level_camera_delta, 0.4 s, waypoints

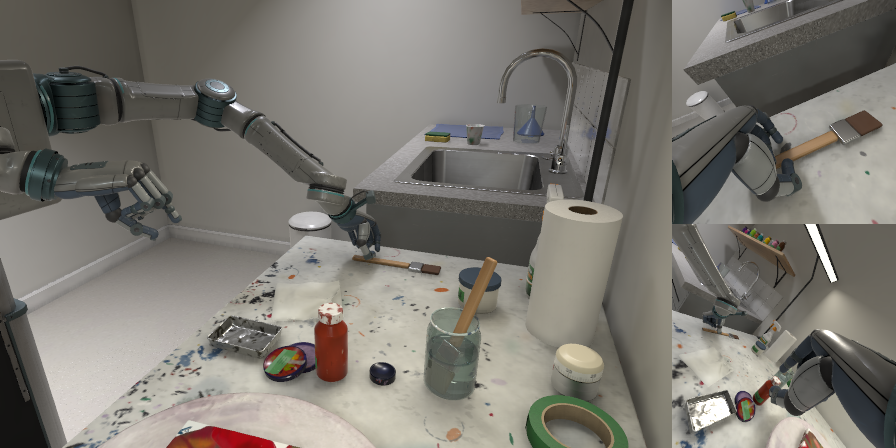R -252 225 585, 48 86 15, 82 -51 27, 9, tips 15 28 122, 15 67 123, 6 37 87, -9 32 78, -19 32 71. L 87 457 950, 31 92 -22, -36 -10 -93, 11, tips 17 -27 105, 18 -69 105, 6 -36 87, -9 -31 78, -19 -33 70. Camera 476, -1 37 93, 100 2 0

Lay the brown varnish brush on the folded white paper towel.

R500500500500500500501t500500500i500500500m500500501r500499499l500500501 L500523502500501500499t500501500i500500500m500500500r500500500l501500499
